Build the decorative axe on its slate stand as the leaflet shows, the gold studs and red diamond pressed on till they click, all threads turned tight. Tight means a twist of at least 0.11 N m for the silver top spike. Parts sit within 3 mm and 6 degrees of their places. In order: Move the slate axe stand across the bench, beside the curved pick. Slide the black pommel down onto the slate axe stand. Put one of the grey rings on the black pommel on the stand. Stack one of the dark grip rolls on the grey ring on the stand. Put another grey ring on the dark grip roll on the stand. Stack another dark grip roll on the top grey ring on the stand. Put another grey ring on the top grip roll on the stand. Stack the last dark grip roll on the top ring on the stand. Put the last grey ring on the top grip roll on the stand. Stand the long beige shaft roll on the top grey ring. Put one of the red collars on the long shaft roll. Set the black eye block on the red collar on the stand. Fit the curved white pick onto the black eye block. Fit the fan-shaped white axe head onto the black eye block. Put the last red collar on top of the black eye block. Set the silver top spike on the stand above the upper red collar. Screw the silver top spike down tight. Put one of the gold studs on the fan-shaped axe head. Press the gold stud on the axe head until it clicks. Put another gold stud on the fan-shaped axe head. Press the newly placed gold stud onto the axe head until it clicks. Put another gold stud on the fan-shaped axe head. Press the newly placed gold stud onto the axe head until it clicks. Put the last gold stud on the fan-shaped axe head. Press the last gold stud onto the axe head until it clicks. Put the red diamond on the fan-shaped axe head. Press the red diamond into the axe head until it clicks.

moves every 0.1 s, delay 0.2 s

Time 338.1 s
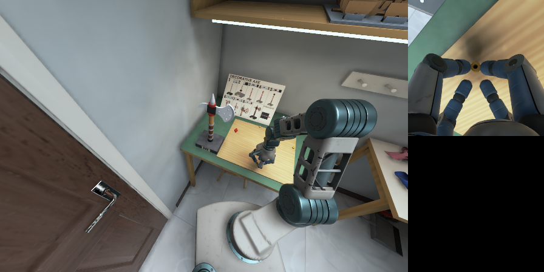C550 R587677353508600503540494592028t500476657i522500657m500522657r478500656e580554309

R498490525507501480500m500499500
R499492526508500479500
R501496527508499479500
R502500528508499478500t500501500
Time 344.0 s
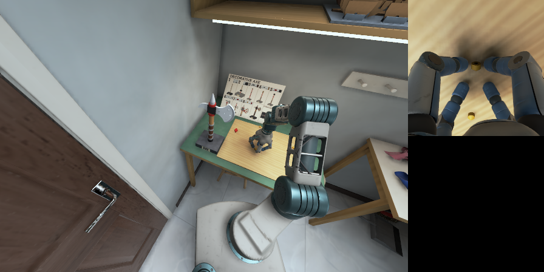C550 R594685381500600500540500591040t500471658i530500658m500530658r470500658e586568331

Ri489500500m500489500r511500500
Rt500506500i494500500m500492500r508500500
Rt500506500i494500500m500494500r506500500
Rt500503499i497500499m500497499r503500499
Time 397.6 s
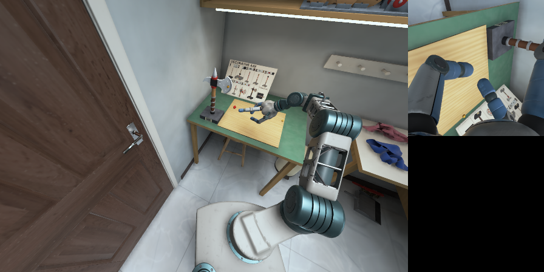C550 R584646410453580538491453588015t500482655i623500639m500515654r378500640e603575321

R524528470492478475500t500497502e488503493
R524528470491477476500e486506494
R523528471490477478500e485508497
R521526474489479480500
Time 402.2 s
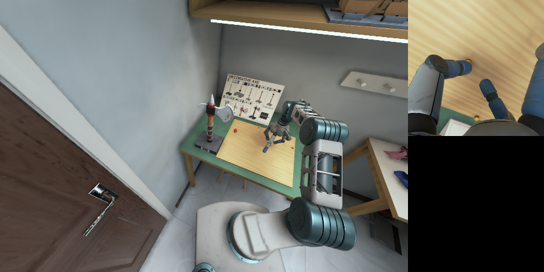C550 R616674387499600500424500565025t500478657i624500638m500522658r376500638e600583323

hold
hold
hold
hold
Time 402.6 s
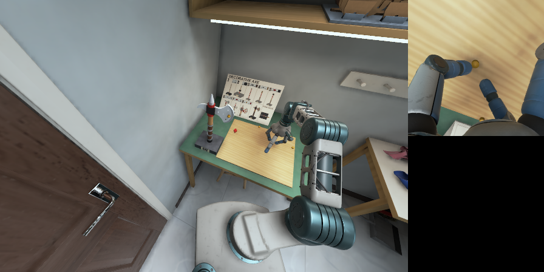C550 R618675388500600500424500565025t500478657i624500638m500522658r376500638e600583323

hold
R501499500
hold
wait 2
R500509500
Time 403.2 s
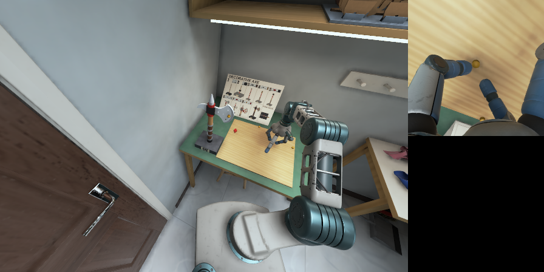C550 R618675388500600500424500565025t500478657i624500638m500522658r376500638e600583323

R500517500500501499500
R500522499
R499521500e500513502
R500517499e501511501
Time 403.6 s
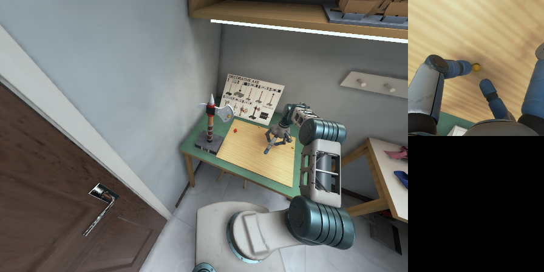C550 R618681387501600500425501566025t500478657i624500638m500522658r376500638e600585324

R500510500
R500504500
R500504500
hold
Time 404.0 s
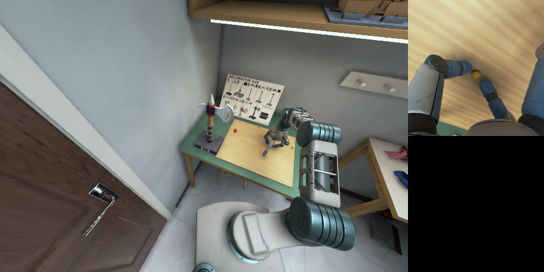C550 R618685388501600500425500566024t500478657i624500638m500521657r376500638e601588325

Rm500502501
hold
R500503500t500500501m500503501
R500502500
Rt500504501m500496501
Rt500505500
Rt500506500m500495500
Rt500506500m500494500
Rt500503499i498500501m500495498r501500501
Rt500503498i496500504m500494497r503500503
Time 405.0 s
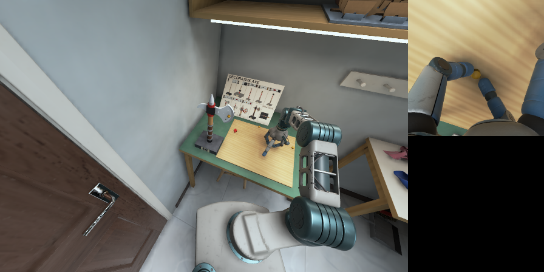C550 R618685388501600500425500566015t500484658i624500638m500517658r376500638e601588325

Rt500504498i494500505m500494497r505500504
Ri493500506r505500504
Rt500503499i494500505m500496499r504500504
Ri494500505r507500505
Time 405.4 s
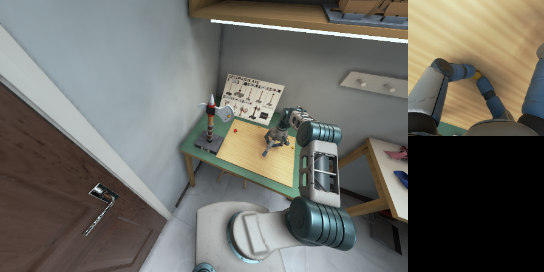C550 R618685388501600500425500566010t500486657i620500641m500515657r379500641e601588325

hold
Ri498500501r503500502
R499501500i502500499r503500502
hold
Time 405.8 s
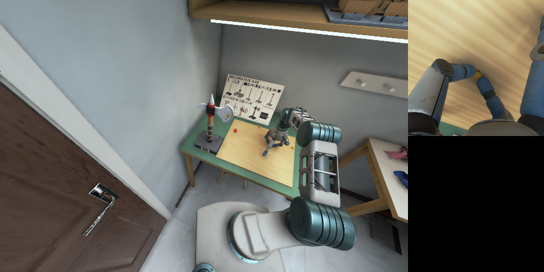C550 R618685388501600500425500566010t500486657i614500647m500515657r387500647e601588325

R499500500i499500500
R500498500i500500499
R500496500
R500495500i497500502m500495498
R499495499
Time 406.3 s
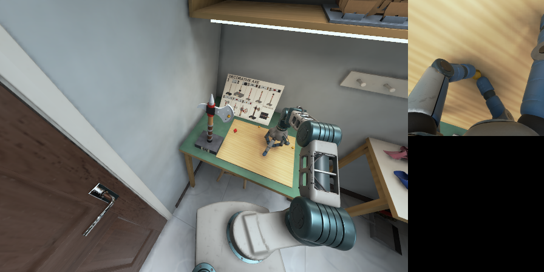C550 R618684388501600500425501566010t500486657i614500646m500515657r388500648e601588325

R500496500i498500502
R500498500i499500501
hold
hold
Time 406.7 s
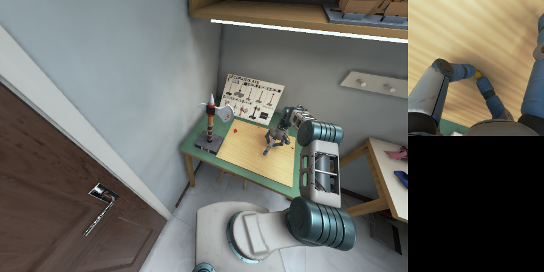C550 R618682387501600500425501566010t500486657i612500648m500515657r388500648e601587324

R497496502
R493493504500501500500
R486492509500503500500
R479493513500505500500
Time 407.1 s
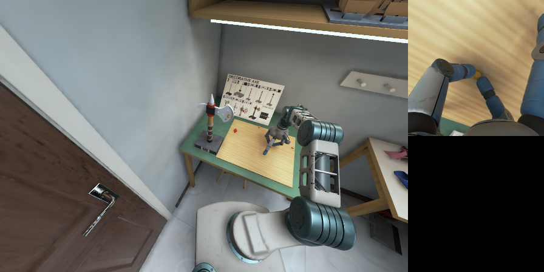C550 R617681388501600500425500566010t500486657i612500648m500515657r388500648e600586325

R472495517500506500500
R466496520500507500500
R463497523500507501500
R462498524500507501500e482508517
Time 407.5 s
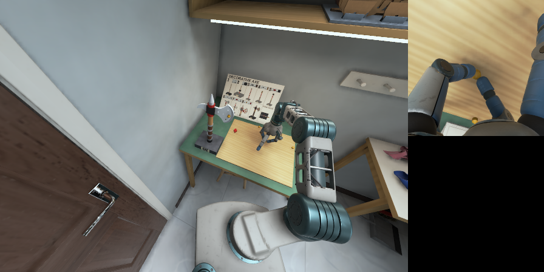C550 R606679395501600500431500572010t500486657i612500648m500515657r388500648e594586329

R461498523500508500500
R461498523500508500500
R461498523500508500500
R462498524501508500500
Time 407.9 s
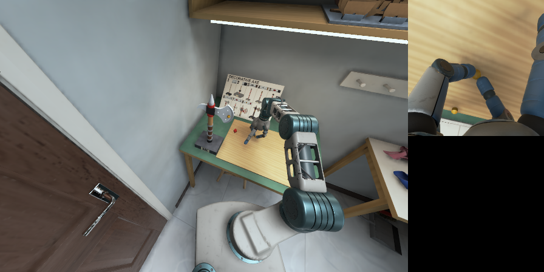C550 R590678405500600500440500580010t500486657i612500648m500515657r388500648e586589337

R462498523501507500500
R462498523500507500500
R465498521500507500500e478512519
R469499519500506500500
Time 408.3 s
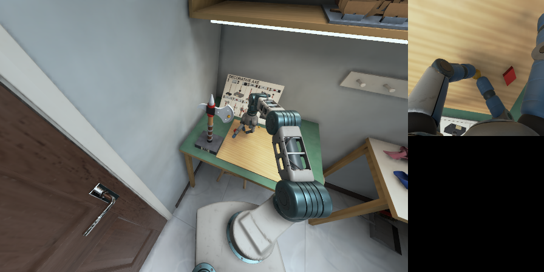C550 R574677415500600500449500586010t500486657i612500648m500515657r388500648e576591346

R476499514501505500500
R483499510501503500500
R492499505
R497499502
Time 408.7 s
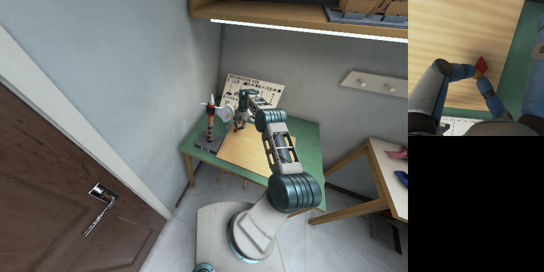C550 R563676421500600500456500590010t500486657i612500648m500515657r388500648e569594351

R500500500500501500500
hold
hold
R501505500
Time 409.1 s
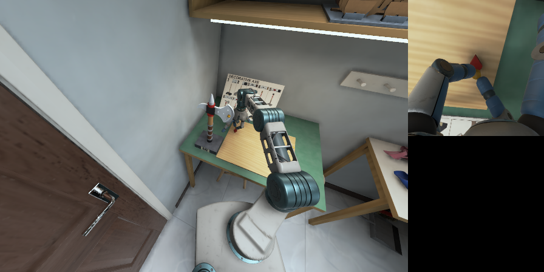C550 R562676422500600500456500590010t500486657i612500648m500515657r388500648e569594352

R501509501
R501512501
R501512500
R500510500
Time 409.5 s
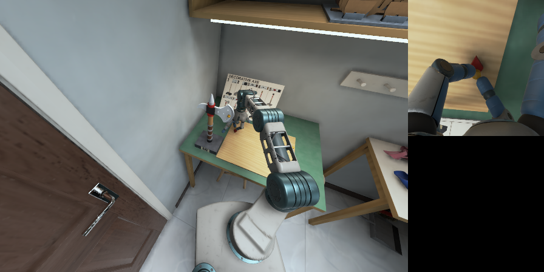C550 R563679422500600500456500590010t500486657i612500648m500515657r388500648e569596352

R500506500t500502499m500496498
R500503500t500501500m500499500
R500501500t500499500m500501500
Rt500497500m500503500
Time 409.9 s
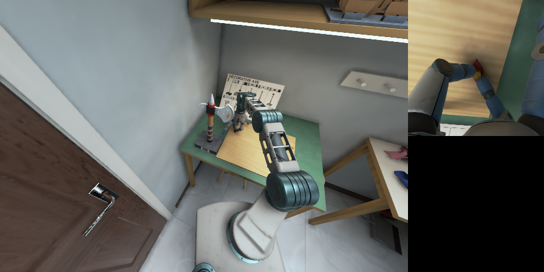C550 R563682422500600500456500590010t500486657i612500648m500515657r388500648e569597353

Rt500495500m500505500
Rm500504500
Ri504500497r496500497
Ri508500494r492500494
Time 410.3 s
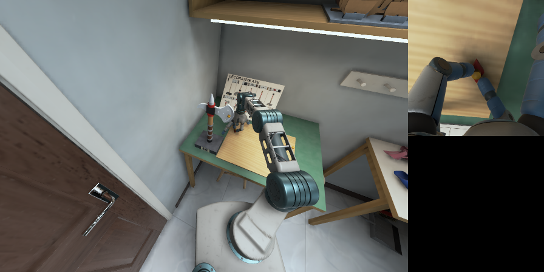C550 R563682422500600500456500590019t500481657i612500648m500519658r388500648e569597353

Ri510500493r490500493
Ri508500493r492500493
hold
Ri503500497r497500497
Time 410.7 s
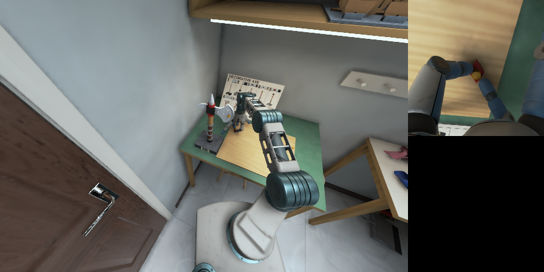C550 R563682422500600500456500590021t500480658i621500641m500520658r379500641e569597353

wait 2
R500496500
R500492501
R501487505
R502486508
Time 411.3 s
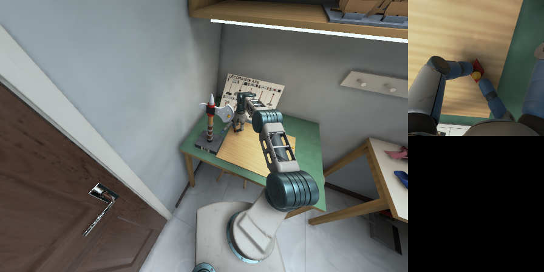C550 R563681422500600500456500590021t500480658i624500638m500520658r376500638e569597352

R502488509
R502491508
R501495505
hold
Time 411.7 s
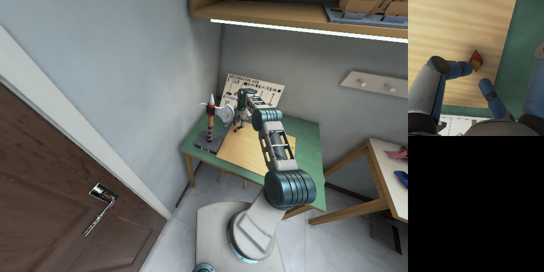C550 R564676425500600500456500590021t500480658i624500638m500520658r376500638e568596355

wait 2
Rt500499500m500501500
Rt500489503i496500503m500511503r504500503
Rt500466507i487500510m500535507r513500510
Rt500447505i477500516m500557504r523500516
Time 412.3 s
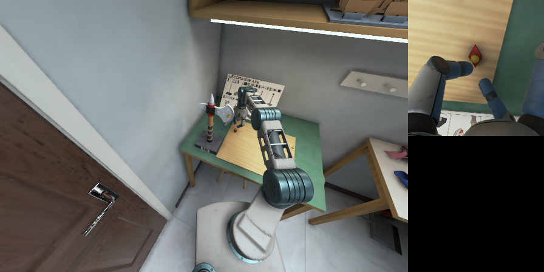C550 R564675426500600500456500590022t500480658i624500638m500520658r376500638e568596355

Rt500442498i474500516m500560498r526500516
Rt500457493m500545493
hold
Rm500511496
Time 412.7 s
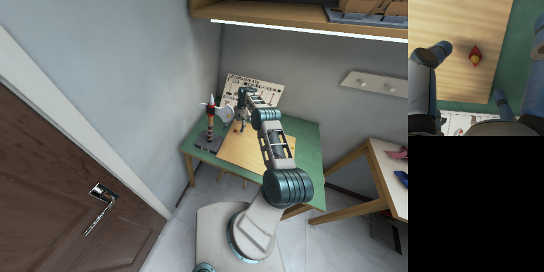C550 R564675426500600500456500590137t500421662i601500654m500576663r399500654e568596355

hold
Rt500505499i493500500m500495499r507500500
Rt500512500i487500500m500488500r513500500
Rt500512500m500488500
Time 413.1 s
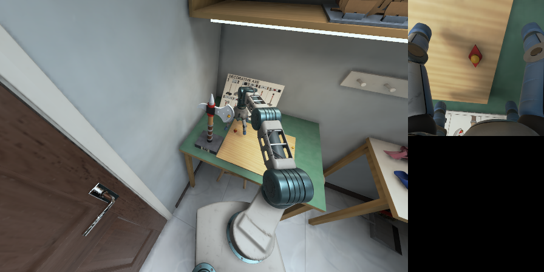C550 R564675426500600500456500590161t500408658i593500658m500592658r407500658e568596355

Rt500512500i489500500m500489500r511500500
Rt500511500i489500500m500489500r511500500
Rt500511500i489500500m500489500r511500500
Rt500511500i489500500m500489500r511500500
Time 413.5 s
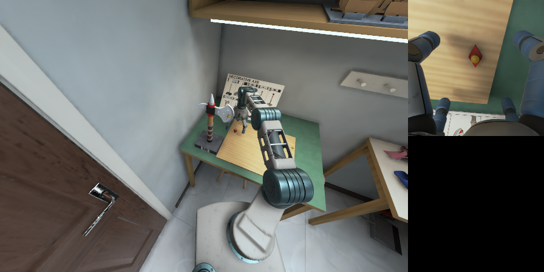C550 R564675426500600500456500590135t500424658i578500658m500577658r422500658e568596355

Rt500511500i489500500m500489500r511500500
Rt500511500i489500500m500489500r511500500
Rt500511500i489500500m500489500r511500500
Rt500511500i489500500m500489500r511500500
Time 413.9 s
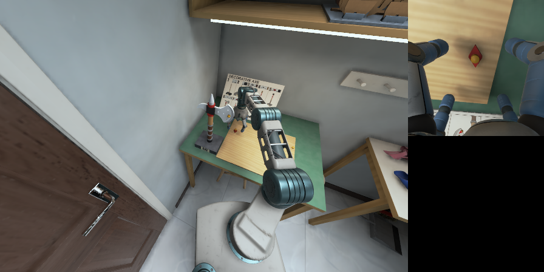C550 R564675426500600500456500590108t500437658i565500658m500564658r435500658e568596355

Rt500512500i489500500m500489500r511500500
Rt500512500i489500500m500488500r511500500
Rt500512500i488500500m500488500r512500500
Rt500513500i488500500m500487500r512500500
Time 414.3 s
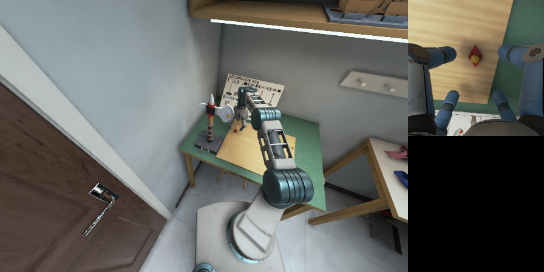C550 R564675426500600500456500590081t500452658i553500658m500552658r447500658e568596355

Rt500513500i487500500m500487500r513500500
Rt500513499i487500499m500487499r513500499
Rt500513500i487500500m500487500r513500500
Rt500512500i487500500m500487500r513500500
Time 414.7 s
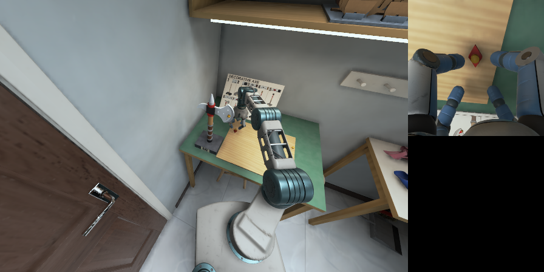C550 R564675426500600500456500590051t500468658i538500658m500537658r461500658e568596355

Rt500505500i488500500m500488500r512500500
Rt500504500i494500500m500494500r508500500
Ri494500500m500495500r506500500
Rt500503499i497500499m500497499r503500499
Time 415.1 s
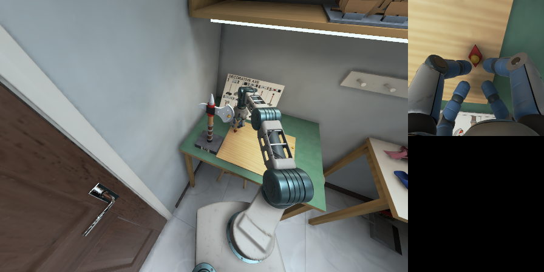C550 R564675426500600500456500590027t500478658i525500658m500523658r475500658e568596355

Rt500504499i494500498m500494498r505500498
Rt500501500i498500500m500499500r502500500
Rt500499500
Ri500500501
Rt500499500
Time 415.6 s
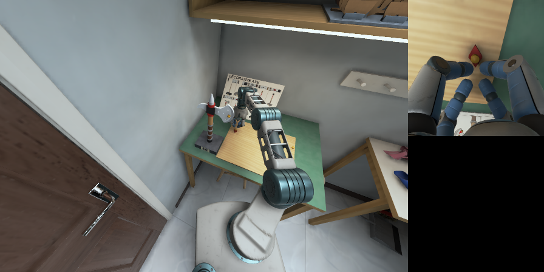C550 R564675426500600500456500590022t500480657i521500658m500520657r479500658e568596355

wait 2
R499503496
R498507492
R498509490
R498510491e503503493
R498511494
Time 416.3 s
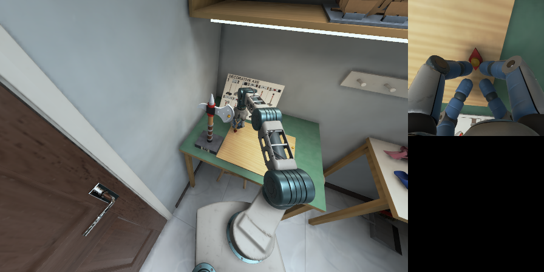C550 R563677424500600500456500590022t500480657i521500658m500520658r479500658e568596353

R499510497
R500508500499500501500
R501506500
R501503500
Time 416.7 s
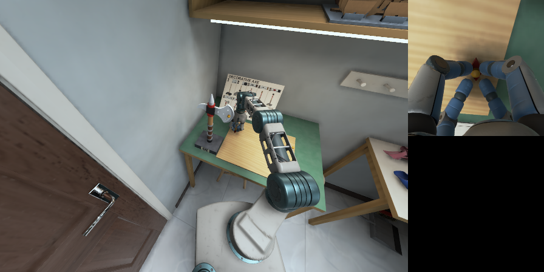C550 R563682422500600500456500590022t500480657i521500658m500520658r479500658e569598353

hold
R499500500
Rt500505500i494500500m500495500r506500500
hold
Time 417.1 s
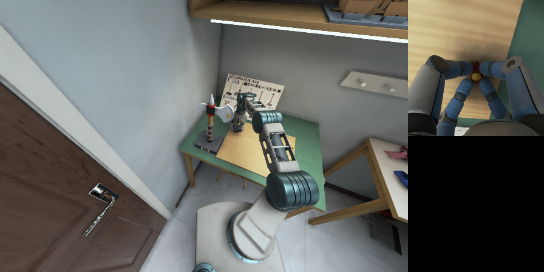C550 R563683422500600499456500590022t500480657i521500658m500520658r479500658e569598353

Ri494500500m500495500r506500500
Ri497500499m500498499r503500499
Rt500502498i495500497m500495497r505500497
Rt500502499
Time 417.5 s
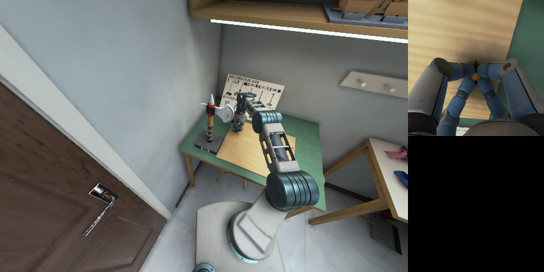C550 R563683422499600499456500590014t500484657i516500658m500516658r484500658e569598353

Rm500496498
Rm500497499
hold
hold
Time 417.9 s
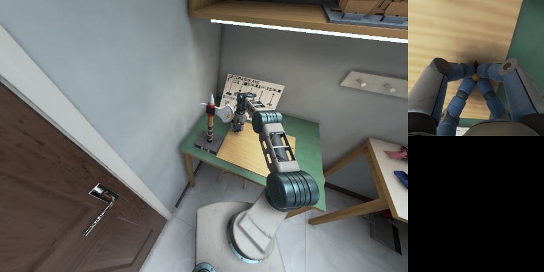C550 R563683422499600499456500590012t500485657i515500657m500515657r485500657e569598353

R500497500
R500494500
R502488499
R506482496
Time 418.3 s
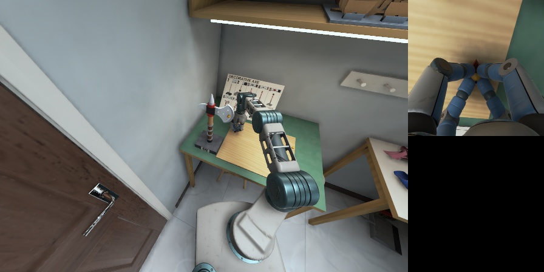C550 R563682422499600500456500590012t500485657i515500657m500516657r485500657e569598353

R514477491
R522475487
R525478485500500500500
R522485487
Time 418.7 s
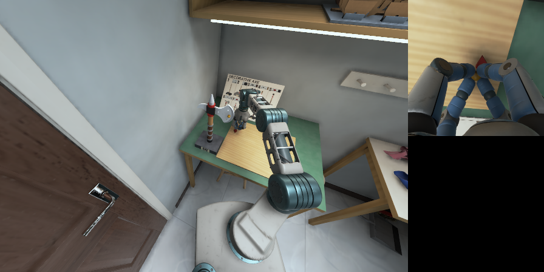C550 R568673419500600500456500590012t500485657i515500657m500516657r485500657e573591349

R512492492
hold
hold
hold
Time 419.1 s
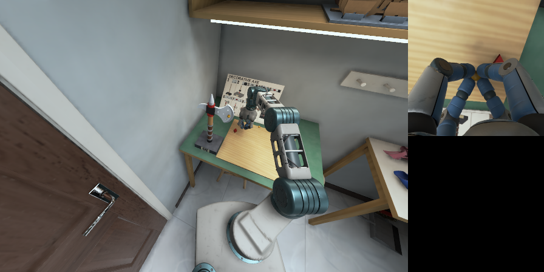C550 R574669415500600500456500590012t500485657i515500657m500516657r485500657e576588345

hold
B498500500
R500500500 B489500501
B477500502
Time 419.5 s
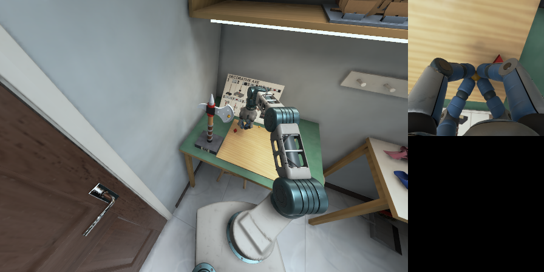C550 R574669415500600500456500590012t500485657i515500657m500516657r485500657e576588345

B466500504
B456500506
B447500507
B441500507
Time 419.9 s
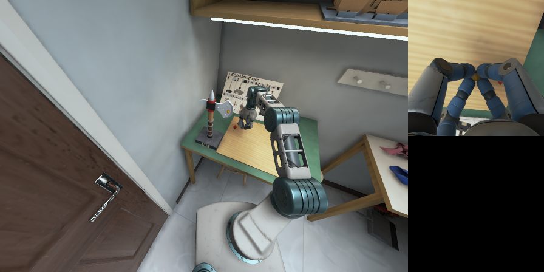C550 R574669415500600499456500590012t500485657i515500657m500516657r485500657e576588344

B438499508
B437499508
B438499506
B441500505
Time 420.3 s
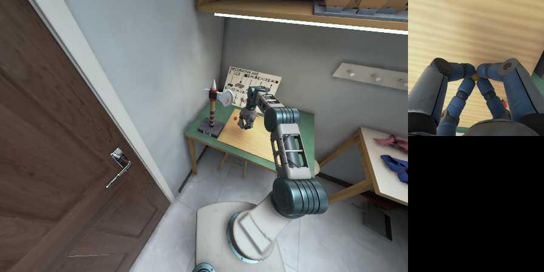C550 R574669415500600500456500590012t500485657i515500657m500516657r485500657e576588345

B446500505
B454500505
B465500505
B476500503
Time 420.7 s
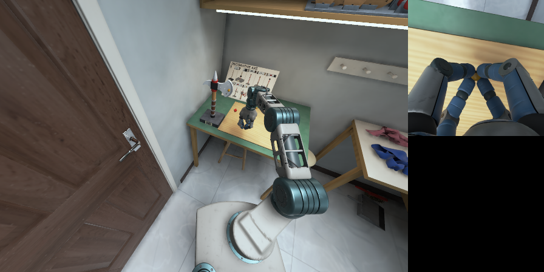C550 R574669415500600500456500590012t500485657i515500657m500516657r485500657e576588345

Rt500502499i497500499r503500499 B487500502
hold
hold
hold
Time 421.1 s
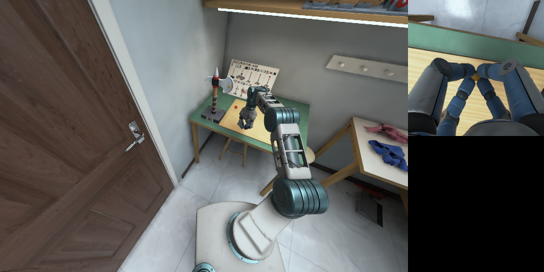C550 R574669415500600500456500590012t500485657i515500657m500516657r485500657e576588345

hold
hold
hold
R493496502505506501500
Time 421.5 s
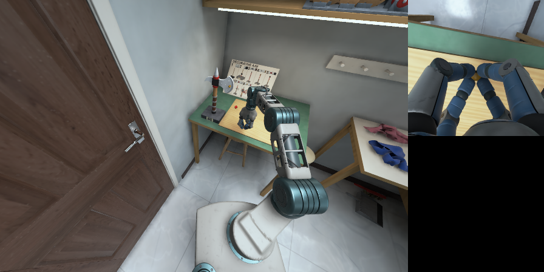C550 R574669415500600500456500590012t500485657i515500657m500516657r485500657e576588345

R486491504510512502500
R479486505515518503500
R474484507518522505500
R471482509520525506500
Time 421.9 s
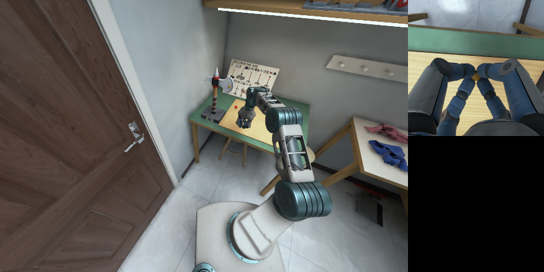C550 R569666417498599512471488595012t500485657i515500657m500516657r485500657e575583339

R471480510521527507500
R470479511522528508500e485491472
R471479511522528508500
R473480511522527509500
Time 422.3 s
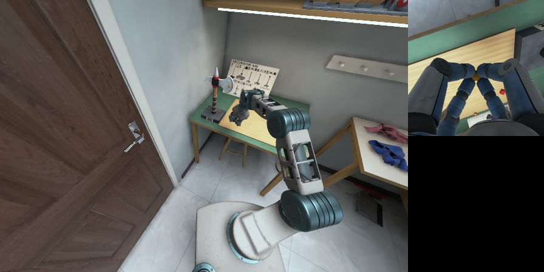C550 R556658422500591542510459590012t500485657i515500657m500516657r485500657e570577327

R474480511522527509500
R477479511523527510500
R478479511524526511500
R481479511524525511500
